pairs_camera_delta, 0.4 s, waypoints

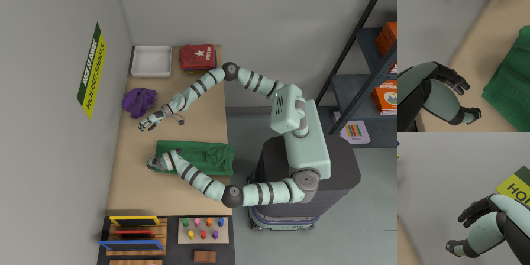R -246 -15 1341, -60 62 50, -62 3 -79, 34, tips 13 16 104, 18 63 105, 3 63 105. L -198 169 1368, 2 52 86, 95 27 -18, 34, tips 13 -16 104, 18 -63 105, 4 -63 105. Base. Camera 2129, -1 -52 -86

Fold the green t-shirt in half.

R: position x=+11 y=+9 z=+83 rotation rx=+4.2 ry=+28.4 rz=+4.0 grip=-1 thumb thumb_x=+0 thumb_y=+0 thumb_z=+0 index index_x=+0 index_y=-1 index_z=+0 middle middle_x=+0 middle_y=+0 middle_z=+0 | L: position x=+0 y=+0 z=+0 thumb thumb_x=+0 thumb_y=+0 thumb_z=+0 middle middle_x=+0 middle_y=+0 middle_z=+0 | base forward=+0 left=+0 turn_left=+0.0
